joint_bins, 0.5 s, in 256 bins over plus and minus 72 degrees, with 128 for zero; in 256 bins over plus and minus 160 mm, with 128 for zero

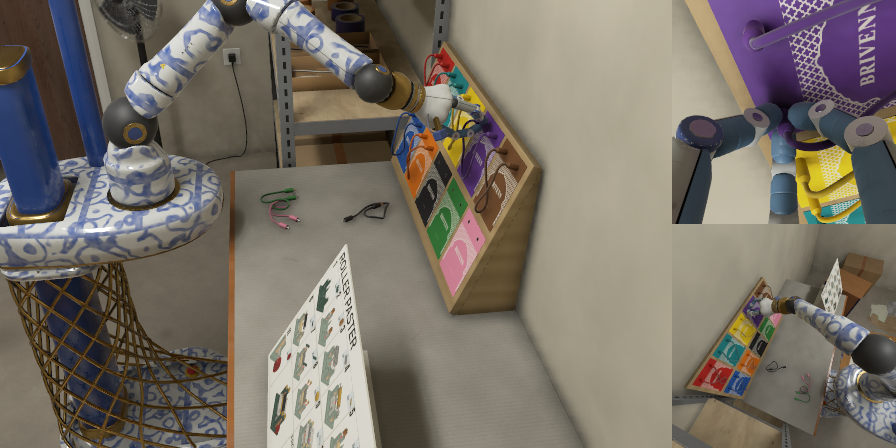R joints -17 43 -47 89 117 39 125, 780 -102 332, 90 9 -42, -35 71 -61, 7, tips 0 -10 147, 10 6 147, -11 6 146. Torso joints 587. Base. Camera 327 -1332 963, 10 81 -57, 99 -13 -1

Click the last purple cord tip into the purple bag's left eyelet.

129 130 129 125 127 128 130 0 128 131 126 125 126 126 131 126 126 128 128 128 128
